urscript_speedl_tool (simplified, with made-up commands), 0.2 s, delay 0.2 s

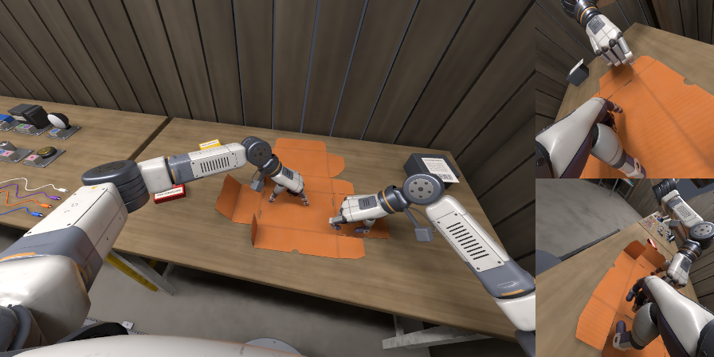R 225 543 292, -5 100 1, -99 -5 13, 23, tips 15 20 110, 16 73 110, 6 43 73, -10 40 65, -22 39 58. L 70 563 408, 1 100 1, -99 1 12, 72, tips 15 12 123, 16 -106 124, 6 -43 74, -10 -40 66, -22 -39 59. Base. Camera 591, 0 74 67, 100 0 0

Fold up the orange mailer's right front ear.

right: speedl(in_tool([0.042, -0.068, 0.103, -0.05, 0.00, 0.01]), a=5)
right: rq_move(177)
right: set_thumb([0.000, 0.000, 0.000])
right: set_index([0.000, 0.000, 0.000])
right: set_middle([0.000, 0.000, 0.000])
right: set_ring([0.000, 0.000, 0.000])
right: set_little([0.000, 0.000, 0.000])
left: speedl(in_tool([0.001, 0.000, 0.055, 0.00, 0.00, 0.00]), a=5)
left: rq_move(63)
left: set_thumb([0.000, 0.000, 0.000])
left: set_index([0.000, 0.000, 0.000])
left: set_middle([0.000, 0.000, 0.000])
left: set_ring([0.000, 0.000, 0.000])
left: set_little([0.000, 0.000, 0.000])
set_base([0.000, 0.000, 0.00])
